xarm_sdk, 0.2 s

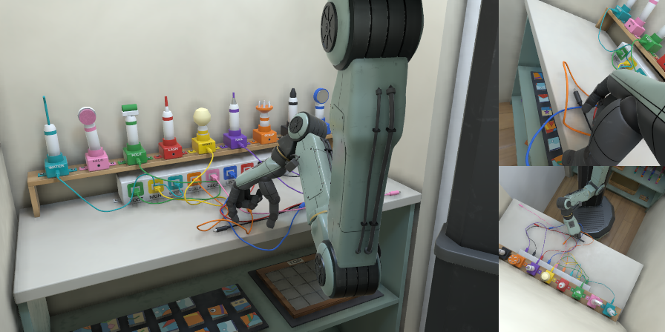R 396 -179 34, -2 6 -100, 97 25 0, 46, tips 19 11 147, 20 101 149, 8 52 90, -14 49 80. Base. Camera -127 633 533, 51 -79 -35, -84 -54 -2
arm.set_servo_cartesian([396.0, -179.0, 33.5, 180.0, -3.8, 104.3])
arm.set_gripper_position(342)
arm.move_thumb(19.4, 11.2, 147.1)
arm.move_index(19.6, 101.1, 148.7)
arm.move_middle(7.7, 52.4, 89.8)
arm.move_ring(-13.6, 48.6, 79.7)
base.move(0.0, 0.0, 0.0)

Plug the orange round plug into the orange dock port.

arm.set_servo_cartesian([396.7, -179.1, 49.1, 180.1, -3.9, 104.3])
arm.set_gripper_position(346)
arm.move_thumb(19.1, 11.4, 146.4)
arm.move_index(19.5, 101.1, 148.7)
arm.move_middle(7.7, 52.4, 89.9)
arm.move_ring(-13.5, 48.5, 79.3)
